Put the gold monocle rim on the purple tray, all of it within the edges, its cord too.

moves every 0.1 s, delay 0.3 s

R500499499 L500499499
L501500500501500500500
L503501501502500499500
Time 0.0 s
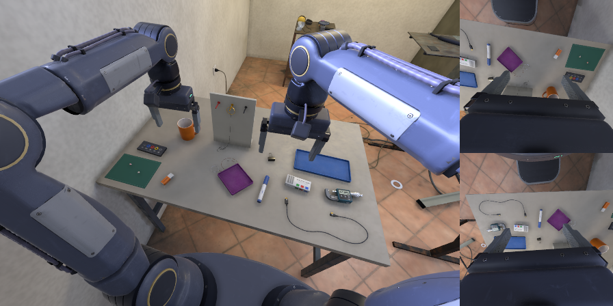C551 R534597326500600500402500522110e566538255 L461603357500600500402500522110e433542284

L506502504505500499500
R501500498 L510504508509500498500
L514506513512501497500
L517508517516501496500
L520509519518501496500
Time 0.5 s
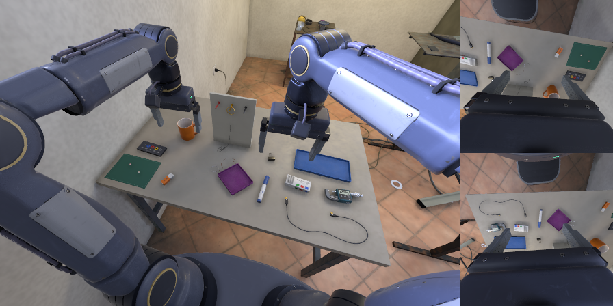C551 R534597326500600500402500522110e566538255 L464604359502600506402500522110e433541283

L521509520518501495489
L522510522519501495500
L521510523519500495478
L521511523519500495500
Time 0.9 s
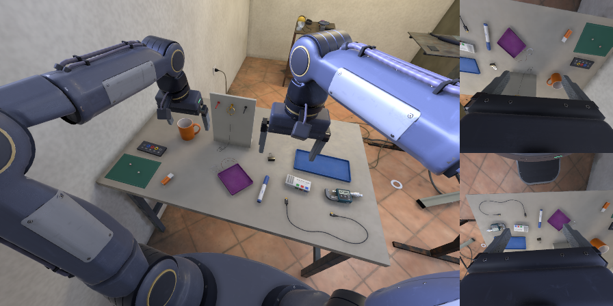C551 R535597326500600500402500522110e566538255 L471608367507595529403501523110e432541281

L521511524519501495465
L522512525519501495500
L522512526520501496483
L520511524518501496500
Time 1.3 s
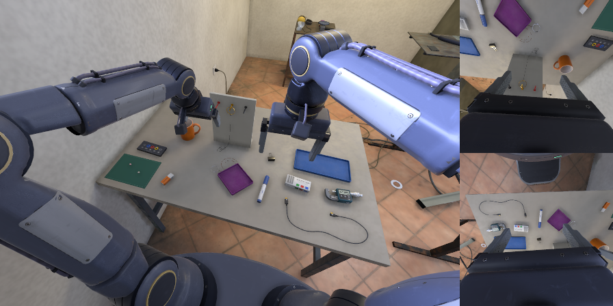C551 R534597326500600500402500522110e566538255 L479612376513586550403501524089e433541282

L517509521515501496500
L513508519513500496500
L512508517512500497500
L512507515510501498500
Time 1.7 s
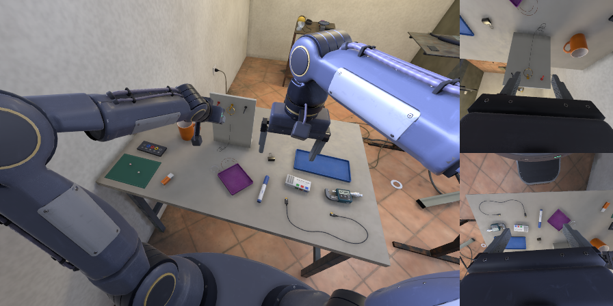C551 R534597326500600500402500522110e566538255 L487617386518570569403500525065e438541288

L510507514508501498497
L508506514507500498500
L508506514508500498500
L510507518509500498500
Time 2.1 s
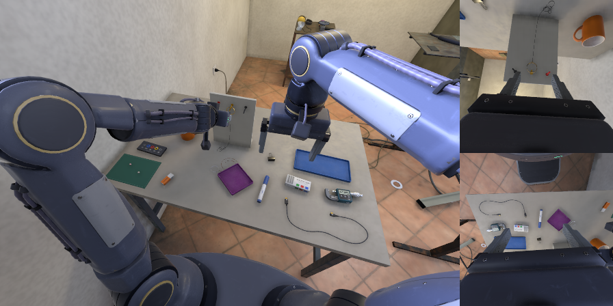C551 R534597326500600500402500522110e566538255 L492621393521558579403500526065e446542293

L511508522510501497500
L509507520509501497500
L506505514506500498500
L503502506
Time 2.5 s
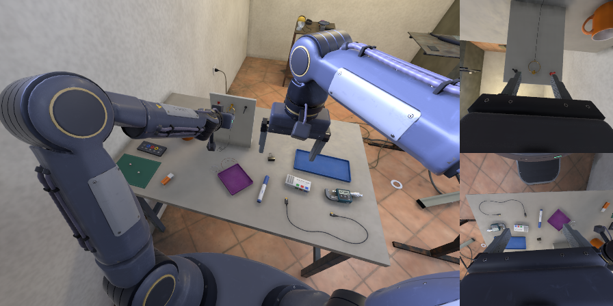C551 R534597326500600500402500522110e566538255 L495624401523549584403499526062e445547305

hold
hold
hold
hold
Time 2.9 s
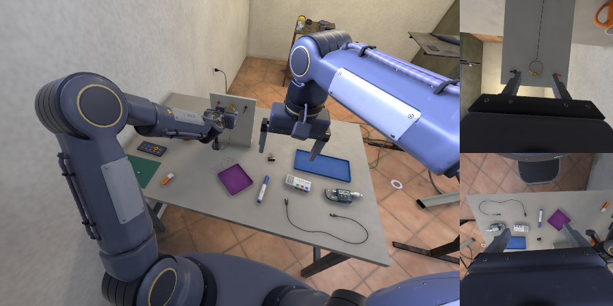C551 R534597326500600500402500522110e566538254 L498627406524542587404500526062e445550310

hold
hold
L500498498
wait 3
L501501502
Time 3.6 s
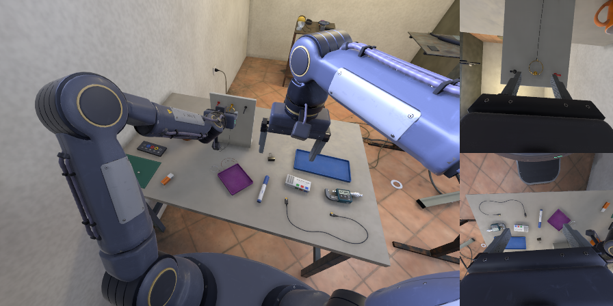C551 R534597326500600500402500522110e566538254 L498626406524542587404500526062e445550309

L502503506500500500497
L504507512
L506509517
L506511520
L506510519
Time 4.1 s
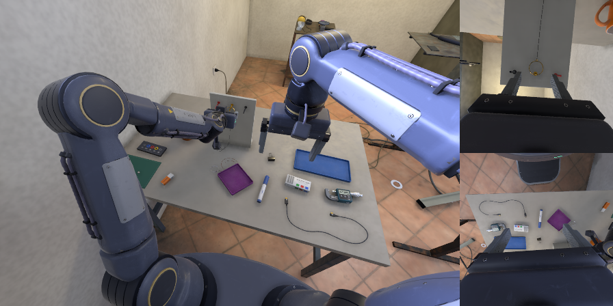C551 R534597326500600500402500522110e566538254 L498627408524542587404500526062e446552312

L505508514500501500497
L503504509
L501501504
hold
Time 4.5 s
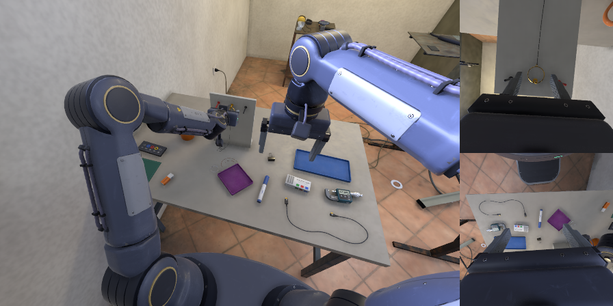C551 R534597326500600500402500522110e566538254 L501632416524542587404500526055e448557319

hold
L500499499501500500497
hold
L500500499500500500497
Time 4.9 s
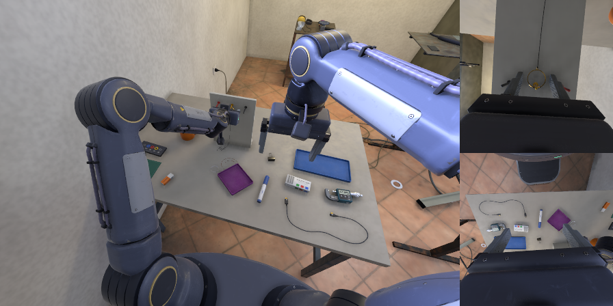C551 R534597326500600500402500522110e566538254 L501633418525543587404500527056e449558320

L500499499
L500499499500500500497
hold
L500499499500500500497
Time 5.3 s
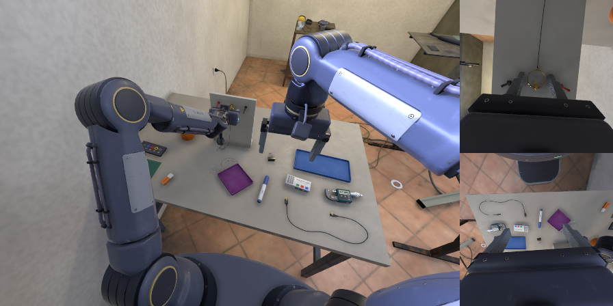C551 R534597326500600500402500522110e566538254 L501633418525542587404500527050e448558320

hold
L500499499500500500497
hold
L500499499500500500497
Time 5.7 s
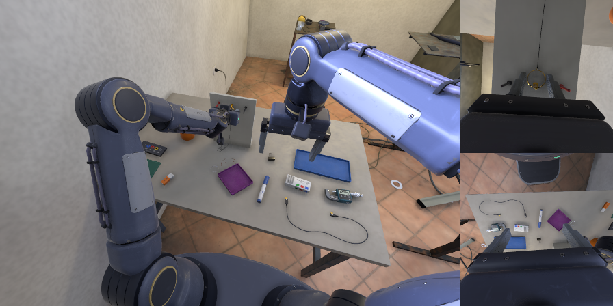C551 R534597326500600500402500522110e566538254 L501633418525542587404500527044e448558320

hold
L500499499500500500497
hold
hold
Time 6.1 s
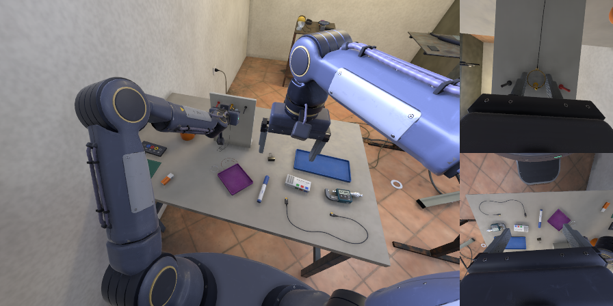C551 R534597326500600500402500522110e566538254 L501633418525542587404500527038e448558320

hold
L500496498
L499493496
L498491492
L497492487
L495495482
L494497479
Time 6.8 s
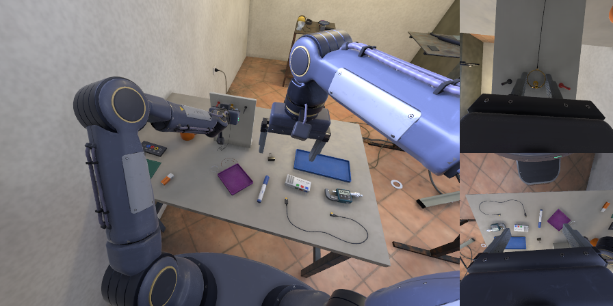C551 R534597326500600500402500522110e566538254 L501631417525542587404500527037e448556318

L494498480
L496496482
L497489487498500501500e502488484
L498482493495501502500e508485479
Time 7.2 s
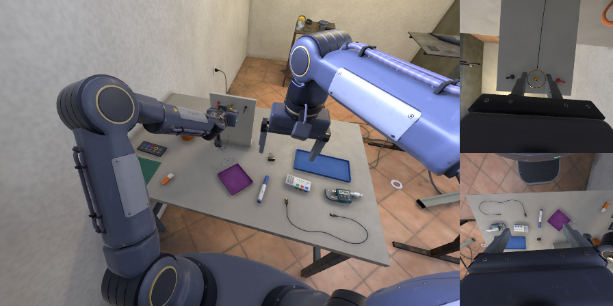C551 R534597326500600500402500522110e566538254 L499630410525542587404500527037e445553314

L500477497494502502500e512484478
L500477499495502502500e515486479
L500478499495502503500e524486478
L501483499495501502500e536488478
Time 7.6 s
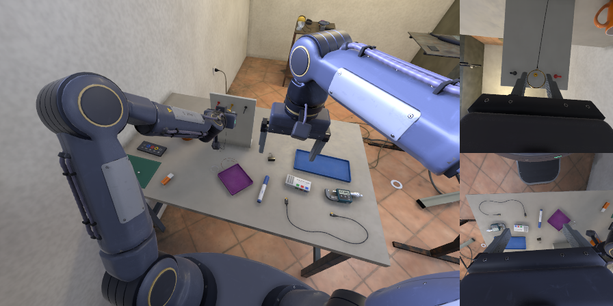C551 R534597326500600500402500522110e566538254 L498625406525546585404499528037e446548306

R500499499 L502491500495501501500e549492480
L501491500e559496479
L500483501501500500500e554499478
L499481499501500500500e539501482
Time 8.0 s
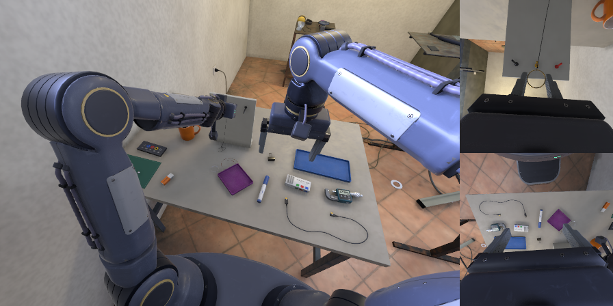C551 R534597326500600500402500522110e566538255 L498618406525553581405499530037e460543297

L499484500500500501500e525502489
L498489500e518503493
L498491500499500501500e513502495
L499490499499500501500e511502496
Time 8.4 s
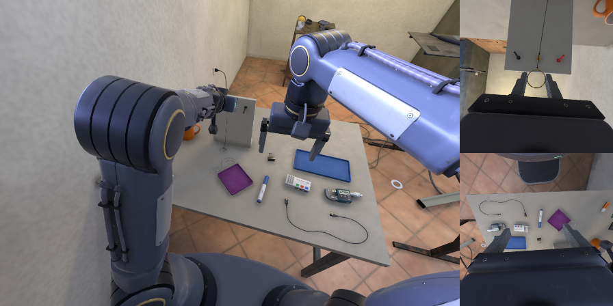C551 R534597326500600500402500522110e566538255 L498612406526554580405499532037e476543290

L499490499498500501500
L500490499
L500489500499501500500
L500477500497502501500
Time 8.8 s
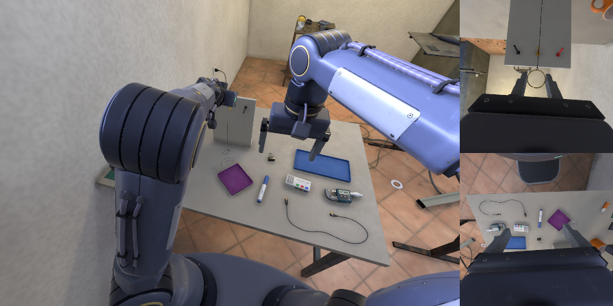C551 R534597326500600500402500522110e566538255 L498608406525556579405498532037e481544288

L500460500494502503500
L501447499492503504500
L501446498491503504500
L501448495491502503500
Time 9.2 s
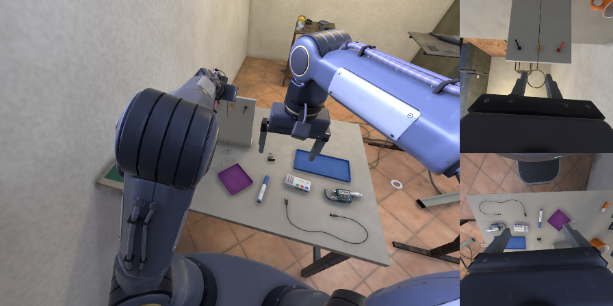C551 R534597326500600500402500522110e566538255 L498598407526560575406498534037e488545286

L502449490492502504500
L504455482492503504500
L506463476492503503500
L507474472491503503500
